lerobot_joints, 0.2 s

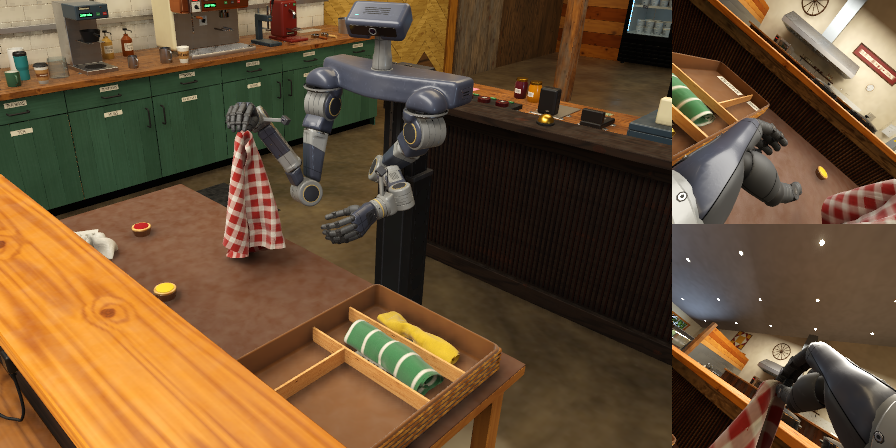R joints -7 24 29 126 67 -68 -36, 480 -132 442, 74 58 -34, 27 21 94, 0, tips 15 43 122, 20 57 125, 4 54 124, -13 50 122, -27 52 110. L joints 72 -44 -34 132 51 -63 2, 415 139 221, 60 -76 -26, -79 -62 0, 57, tips 15 -10 124, 21 -83 125, 4 -83 125, -13 -83 122, -27 -86 109. Torso joints 648. Base. Camera 1497 1201 964, -65 -62 -44, -69 72 0
{"right_j1.pos": -7.0, "right_j2.pos": 24.3, "right_j3.pos": 29.1, "right_j4.pos": 126.1, "right_j5.pos": 66.7, "right_j6.pos": -67.6, "right_j7.pos": -35.8, "right_grip.pos": 0, "right_thumb_x.pos": 14.6, "right_thumb_y.pos": 43.2, "right_thumb_z.pos": 122.4, "right_index_x.pos": 20.0, "right_index_y.pos": 56.7, "right_index_z.pos": 125.4, "right_middle_x.pos": 4.3, "right_middle_y.pos": 54.0, "right_middle_z.pos": 124.5, "right_ring_x.pos": -12.5, "right_ring_y.pos": 49.8, "right_ring_z.pos": 121.8, "right_little_x.pos": -27.3, "right_little_y.pos": 51.6, "right_little_z.pos": 109.6, "left_j1.pos": 72.0, "left_j2.pos": -43.7, "left_j3.pos": -34.5, "left_j4.pos": 132.3, "left_j5.pos": 51.3, "left_j6.pos": -62.8, "left_j7.pos": 1.7, "left_grip.pos": 60, "left_thumb_x.pos": 14.9, "left_thumb_y.pos": -10.5, "left_thumb_z.pos": 124.2, "left_index_x.pos": 20.9, "left_index_y.pos": -82.8, "left_index_z.pos": 125.4, "left_middle_x.pos": 4.1, "left_middle_y.pos": -82.9, "left_middle_z.pos": 125.3, "left_ring_x.pos": -12.6, "left_ring_y.pos": -83.3, "left_ring_z.pos": 121.7, "left_little_x.pos": -27.2, "left_little_y.pos": -85.7, "left_little_z.pos": 109.1, "t1.pos": 648.4, "forward.pos": 0.0, "left.pos": 0.0, "turn_left.pos": 0.0}

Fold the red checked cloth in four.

{"right_j1.pos": -7.0, "right_j2.pos": 24.3, "right_j3.pos": 29.1, "right_j4.pos": 126.1, "right_j5.pos": 66.8, "right_j6.pos": -67.6, "right_j7.pos": -35.9, "right_grip.pos": 0, "right_thumb_x.pos": 18.2, "right_thumb_y.pos": 65.0, "right_thumb_z.pos": 112.0, "right_index_x.pos": 20.0, "right_index_y.pos": 41.6, "right_index_z.pos": 119.3, "right_middle_x.pos": 4.6, "right_middle_y.pos": 47.6, "right_middle_z.pos": 121.5, "right_ring_x.pos": -12.6, "right_ring_y.pos": 50.1, "right_ring_z.pos": 121.8, "right_little_x.pos": -27.2, "right_little_y.pos": 51.6, "right_little_z.pos": 109.6, "left_j1.pos": 72.0, "left_j2.pos": -43.7, "left_j3.pos": -34.5, "left_j4.pos": 132.3, "left_j5.pos": 51.3, "left_j6.pos": -62.8, "left_j7.pos": 1.7, "left_grip.pos": 60, "left_thumb_x.pos": 15.0, "left_thumb_y.pos": -10.8, "left_thumb_z.pos": 124.2, "left_index_x.pos": 20.9, "left_index_y.pos": -82.7, "left_index_z.pos": 125.4, "left_middle_x.pos": 4.2, "left_middle_y.pos": -82.6, "left_middle_z.pos": 125.2, "left_ring_x.pos": -12.6, "left_ring_y.pos": -83.1, "left_ring_z.pos": 121.7, "left_little_x.pos": -27.2, "left_little_y.pos": -85.7, "left_little_z.pos": 109.1, "t1.pos": 648.5, "forward.pos": 0.0, "left.pos": 0.0, "turn_left.pos": 0.0}
